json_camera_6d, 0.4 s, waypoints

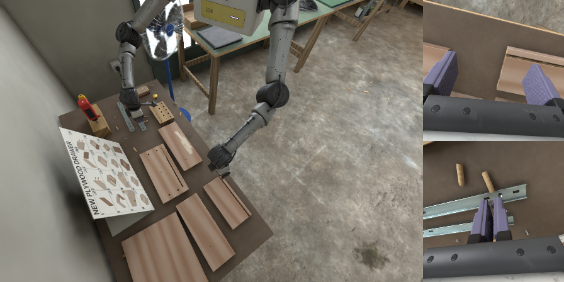R -402 -122 1084, -4 53 85, 48 76 -45, 6. L 32 121 906, 1 35 94, 57 77 -30, 94. Base. Camera 1700, 5 -53 -85
{"right": {"position": [-0.402, -0.122, 1.084], "rotation": [0.878, -0.385, 0.284, 0.477, 0.758, -0.445], "gripper": 0.006}, "left": {"position": [0.032, 0.121, 0.906], "rotation": [0.823, -0.533, 0.195, 0.567, 0.768, -0.296], "gripper": 0.094}, "base": [0.000, 0.000, 0.000]}

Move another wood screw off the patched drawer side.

{"right": {"position": [-0.536, -0.167, 1.111], "rotation": [0.879, -0.384, 0.283, 0.475, 0.759, -0.446], "gripper": 0.000}, "left": {"position": [0.032, 0.121, 0.906], "rotation": [0.823, -0.533, 0.195, 0.567, 0.768, -0.296], "gripper": 0.094}, "base": [0.000, 0.000, 0.000]}
